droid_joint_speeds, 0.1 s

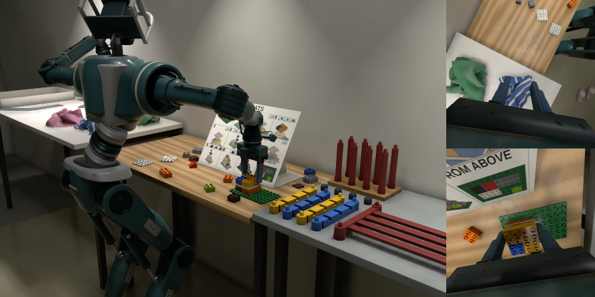R joints 75 92 -99 124 -103 70 -144, 301 -398 53, 0 0 -100, -3 -100 0, 62. L joints 98 102 -70 98 114 -113 -70, 285 501 322, 9 -33 -94, -97 -24 -1, 40. Torso joints 339. Base. Camera -784 -1401 584, 66 70 -28, 73 -69 -1

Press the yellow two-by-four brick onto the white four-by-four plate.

[-0.06, -0.03, -0.05, -0.03, -0.06, -0.09, 0.02, 0.52, 0.00, -0.01, 0.00, 0.00, 0.00, 0.00, 0.01, 0.63, -0.001, 0.000, 0.000, 0.00]
